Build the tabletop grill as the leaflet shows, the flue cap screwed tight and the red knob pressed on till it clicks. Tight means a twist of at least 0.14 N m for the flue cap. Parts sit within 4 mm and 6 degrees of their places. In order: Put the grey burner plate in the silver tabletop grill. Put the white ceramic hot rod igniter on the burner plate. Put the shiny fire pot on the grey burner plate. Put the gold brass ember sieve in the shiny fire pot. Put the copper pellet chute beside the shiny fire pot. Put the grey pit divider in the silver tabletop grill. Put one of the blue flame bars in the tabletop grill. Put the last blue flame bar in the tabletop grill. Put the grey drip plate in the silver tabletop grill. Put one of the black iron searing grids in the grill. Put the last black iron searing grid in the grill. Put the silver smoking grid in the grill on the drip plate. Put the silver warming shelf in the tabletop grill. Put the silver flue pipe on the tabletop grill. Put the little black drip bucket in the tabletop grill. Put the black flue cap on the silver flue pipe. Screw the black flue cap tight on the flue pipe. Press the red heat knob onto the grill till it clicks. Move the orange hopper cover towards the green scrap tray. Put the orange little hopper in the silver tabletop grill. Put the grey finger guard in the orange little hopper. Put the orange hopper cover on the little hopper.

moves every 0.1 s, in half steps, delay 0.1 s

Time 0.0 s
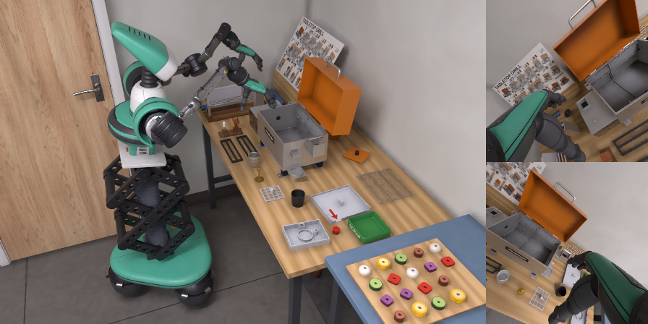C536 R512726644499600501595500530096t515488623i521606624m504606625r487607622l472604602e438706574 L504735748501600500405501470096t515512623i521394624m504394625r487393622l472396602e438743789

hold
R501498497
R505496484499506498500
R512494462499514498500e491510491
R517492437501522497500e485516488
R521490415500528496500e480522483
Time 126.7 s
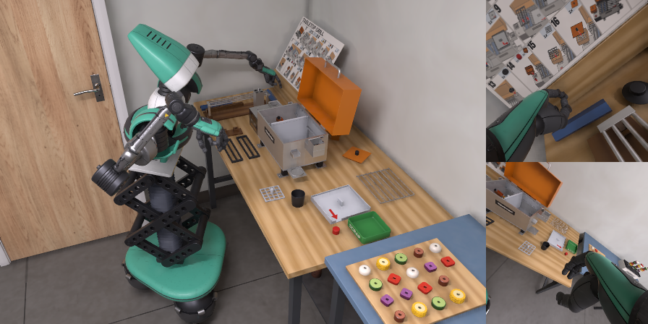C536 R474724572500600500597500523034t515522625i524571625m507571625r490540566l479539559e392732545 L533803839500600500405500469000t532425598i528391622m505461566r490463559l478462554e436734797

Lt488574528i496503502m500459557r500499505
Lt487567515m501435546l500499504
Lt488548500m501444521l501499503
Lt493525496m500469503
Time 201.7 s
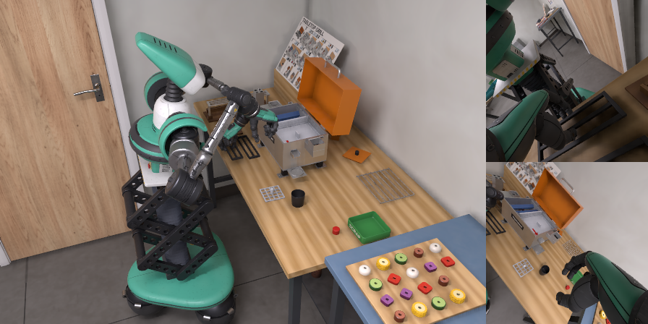C536 R517724588500600500579500561034t515522625i524571625m507571625r490540566l479539559e453732530 L478816711500600500595500533026t514475624i523434625m506434625r490458556l478458551e446751772

L499454498
L500428500500490500500
L500412500500478500500
L500406500500470500500e476462515
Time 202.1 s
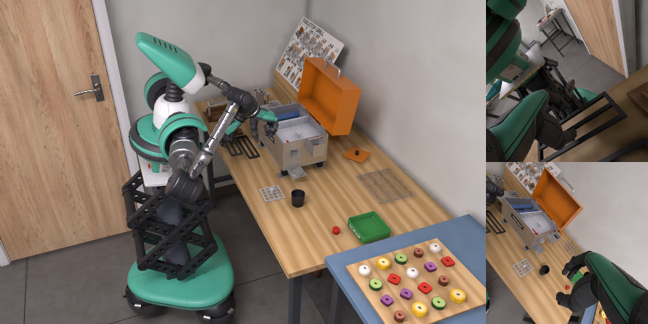C536 R517724588500600500579500561034t515522625i524571625m507571625r490540566l479539559e453732530 L478805711500600500593500537026t514475624i523434625m506434625r490457556l478458551e443747774

L500406500500466500500e475462513
L500408500500462500500e473466512
L500410500498462501500e469470514
L505414502498462501500
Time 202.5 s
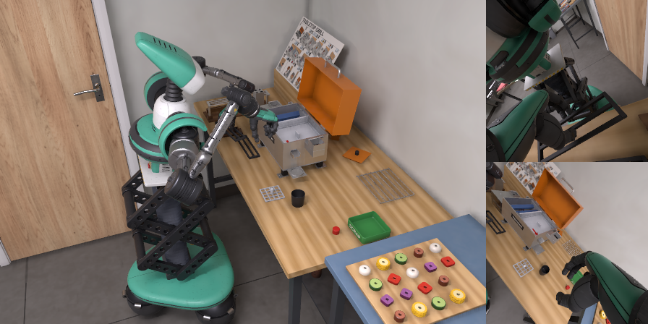C536 R517724588500600500579500561034t515522625i524571625m507571625r490540566l479539559e453732530 L477786711500600500581500559026t514475624i523434625m506434625r490457556l478458551e437739777

L513422502501464502500
L522432504501464502500
L532442506500464500500
L544456511500462500500
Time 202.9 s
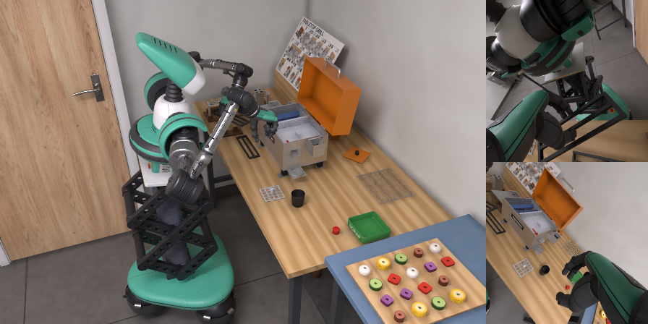C536 R517724588500600500579500561034t515522625i524571625m507571625r490540566l479539559e453732530 L480772711499600500565500576026t514475624i523434625m506434625r490457556l478458551e435736778

L555468514500462500500
L567480515500464500500e515490494
L578488515499464498500e520488492
L584494517499462498500e524490490
